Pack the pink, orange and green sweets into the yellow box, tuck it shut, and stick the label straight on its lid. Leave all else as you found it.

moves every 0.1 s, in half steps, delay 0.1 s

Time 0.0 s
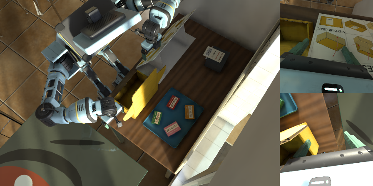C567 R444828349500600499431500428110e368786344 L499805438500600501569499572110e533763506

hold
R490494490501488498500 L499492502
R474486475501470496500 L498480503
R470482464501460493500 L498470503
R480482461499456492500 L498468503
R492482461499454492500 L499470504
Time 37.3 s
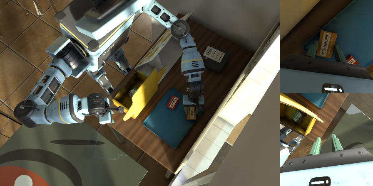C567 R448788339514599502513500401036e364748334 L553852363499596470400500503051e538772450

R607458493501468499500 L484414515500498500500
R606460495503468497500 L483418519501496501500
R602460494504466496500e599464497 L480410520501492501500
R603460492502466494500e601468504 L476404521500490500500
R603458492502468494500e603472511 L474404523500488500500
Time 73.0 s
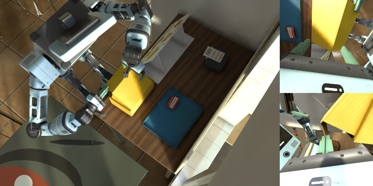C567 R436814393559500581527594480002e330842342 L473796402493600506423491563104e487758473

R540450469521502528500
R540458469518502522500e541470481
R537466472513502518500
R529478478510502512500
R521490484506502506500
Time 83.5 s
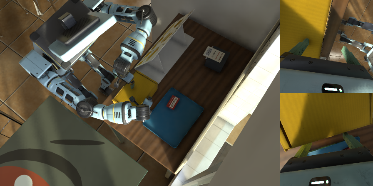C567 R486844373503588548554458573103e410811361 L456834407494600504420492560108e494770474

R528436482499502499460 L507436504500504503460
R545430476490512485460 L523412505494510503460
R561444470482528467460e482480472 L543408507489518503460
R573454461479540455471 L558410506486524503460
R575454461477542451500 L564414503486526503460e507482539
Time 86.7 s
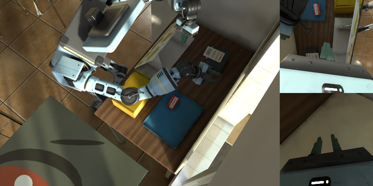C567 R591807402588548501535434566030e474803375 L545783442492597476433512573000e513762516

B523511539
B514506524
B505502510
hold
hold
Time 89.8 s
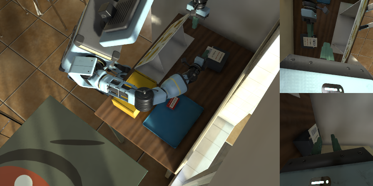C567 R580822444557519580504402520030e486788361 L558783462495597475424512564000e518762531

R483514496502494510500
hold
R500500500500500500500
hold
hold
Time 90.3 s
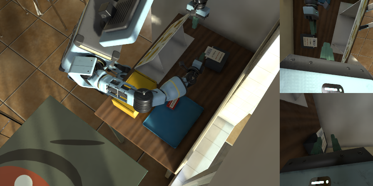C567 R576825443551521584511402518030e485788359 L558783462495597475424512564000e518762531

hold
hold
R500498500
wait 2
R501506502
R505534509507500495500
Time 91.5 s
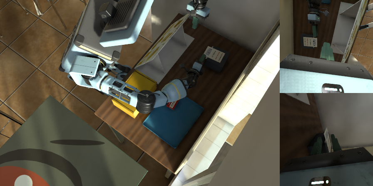C567 R579835448552514585507401512030e488802364 L558783462495597475424512564000e518762531

R517500528
R509502514
hold
hold
R500500500500500500470
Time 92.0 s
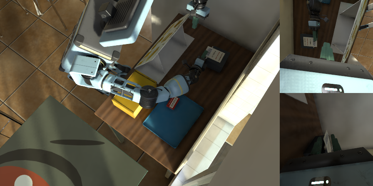C567 R583836454552514585507401512030e491803370 L558783462495597475424512564000e518762531

hold
hold
hold
hold
hold
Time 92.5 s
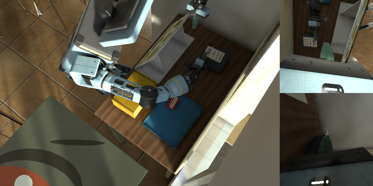C567 R583836454552514584507401512000e491803370 L558783462495597475424512564000e518762531

hold
hold
R504478499
R506452498
R506432498
R497424497e497440493
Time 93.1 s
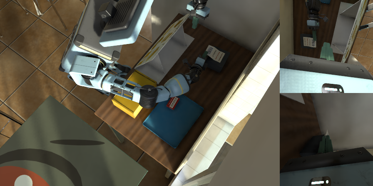C567 R583831454552514584507401512000e491800370 L558783462495597475424512564000e518762531

R476430488500498500500e486438475
R452448475498494501500e472450453
R423470461499490503500e457464431
R403484451501488502500e443474417
R392492447500488500500e432480417
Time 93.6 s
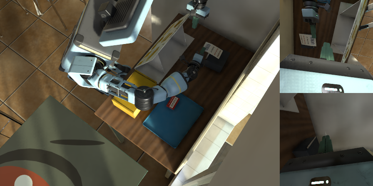C567 R573815449548515586507401513000e485786360 L558783462495597475424512564000e518761532

R391490449500486500500
R391490449500486500500
R391488449500486500500
R390490447500486500500
R390490447500484500500
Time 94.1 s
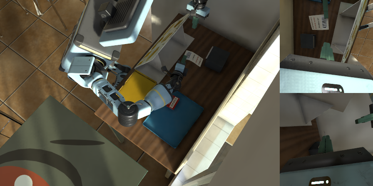C567 R544813434539515591506401514000e465781339 L558783462495597475424512564000e518761532

R390490447502484499500
R399490453502486499500e408514454
R437496470e440520471
R479500489
hold
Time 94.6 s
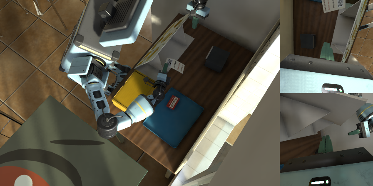C567 R519810422529514595504401513000e442782327 L558783462495597475424512564000e518762531

hold
R500500500500498500500
hold
B497499496
B488495483
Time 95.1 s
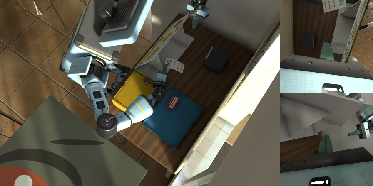C567 R518810422528514595504401513000e442782327 L558783462495597475424512564000e518762531

R497500499 B476490466
B465486451
B457484440
B453483435
B453483435
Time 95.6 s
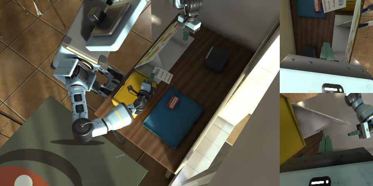C567 R496811405541514590505401513000e407782322 L541783439491597476434512574000e511762514

B457484440
B465487450
B477491466
B489496483
hold
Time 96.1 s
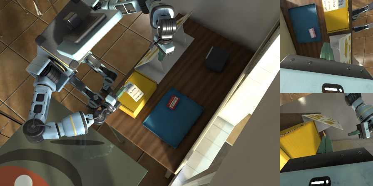C567 R458810388558514580507401511000e355782323 L508783412487597479450512586000e495762491

hold
hold
hold
hold
hold
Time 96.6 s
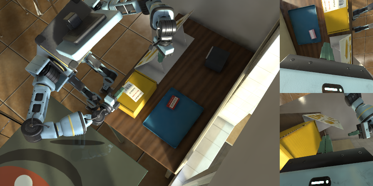C567 R458810387559514580508401511000e354782324 L509783411486597478451512586000e495762490

hold
R494532505 L473530478507490499500
R489560512 L445560455511482498500
R489562509 L435574443514478498500
R495550507500498500500 L437572446513476497500
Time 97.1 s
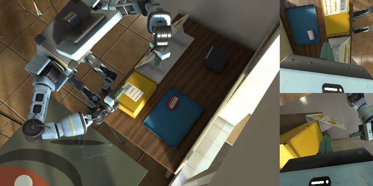C567 R457817389559514580508401511000e354786323 L503790407489598482445509583000e495763487

R498540507 L437572448515476495500
R498532507 L437572448515478495500
R497520503 L436572447512478495500
L436572447512478495500
L436572447512476495500
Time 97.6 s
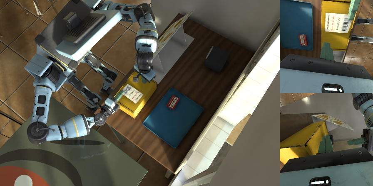C567 R456827390558514580508401511000e356792323 L486809392496600493429502570000e490767472

L441566450510478494500
L464540470506488495500e470506459
hold
hold
hold
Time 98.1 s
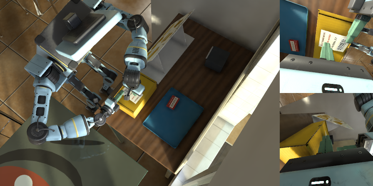C567 R456827390558514580508401511000e356792323 L474823383501600500419500559000e482771459

R500500500 L499500498
hold
L500500497
hold
hold
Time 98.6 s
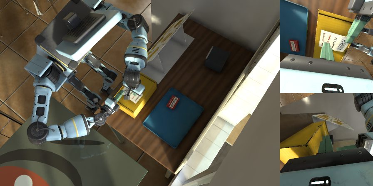C567 R456827390558514580508401511000e356792323 L474822382500600500419500559000e482771459

hold
L502536496
L505566490
L503564492501498502500
L502540496
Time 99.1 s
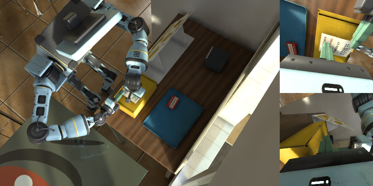C567 R456827390558514580508401511000e356792323 L474831381500600500419500559000e482774458

L500518500500500500500
hold
hold
R498500501500500500514
hold
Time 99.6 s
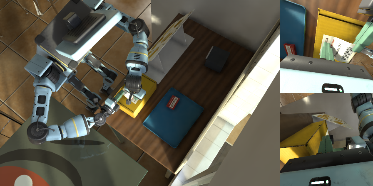C567 R456827390558514580508401512001e356792323 L474834381500600500419500559000e483777458

hold
hold
R502500499
hold
hold
hold
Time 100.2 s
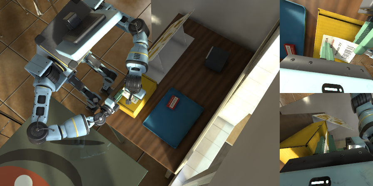C567 R456827390558514580508401512014e356792323 L474834381500600500419500559000e483777458

hold
R503502500
hold
R502500499
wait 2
R487500479
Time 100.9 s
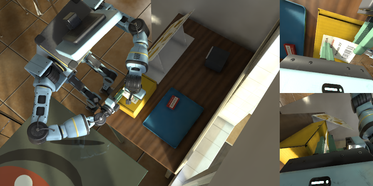C567 R456827390558514580508401512014e356792323 L474834381500600500419500559000e483777458

R471496457
R456486440
R450478432e425506504
R447470427e423512511 L497494505
R449468425500500500540 L492482512
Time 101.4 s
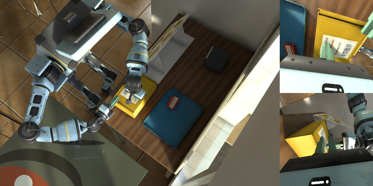C567 R447824379559514580508401512014e343792323 L474834381500600500419500559000e483777458

R450460430500498500540 L473484523
R455458438500498500539 L456496532
R473474463 L468514525
R492492488 L488524510
L497520503
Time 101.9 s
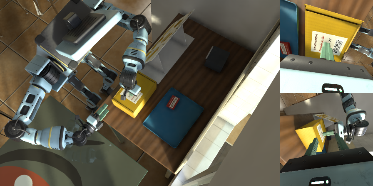C567 R435815362558514580508401512060e328794327 L468833387500600500419500559000e485774462

hold
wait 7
L498504501
L495492504
L487480509
L470484520
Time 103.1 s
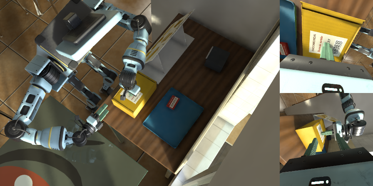C567 R435815362558514580508401512060e328794327 L467834387500600500419500559000e486775462

L458498531
L468516525e504492507
L485524510
L497518503
hold
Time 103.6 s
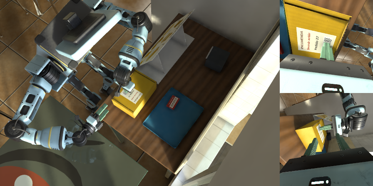C567 R435815362558514580508401512060e328794327 L460835393500600500419500559000e487772465

hold
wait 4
L500476500
L500446500500500500540
L504426502500500500540
L507424505500500500540
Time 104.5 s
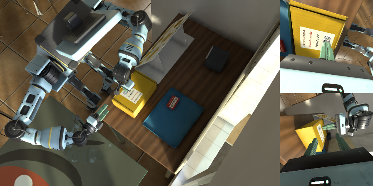C567 R435815362558514580508401512060e328794327 L460827393500600500419500559007e486770465

L511422506500500500540
L512420505500500500540
L515420505500500500537
L512424505
L507454505
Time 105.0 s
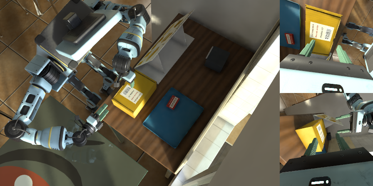C567 R435815362558514580508401512060e328794327 L463806394500600500419500559079e484761468

L503486500
L502500499
hold
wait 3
L501500502
hold
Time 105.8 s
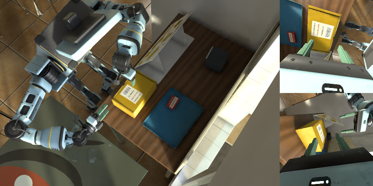C567 R435815362558514580508401512060e328794327 L464802394500600500419500559080e482759468

hold
hold
hold
hold
hold
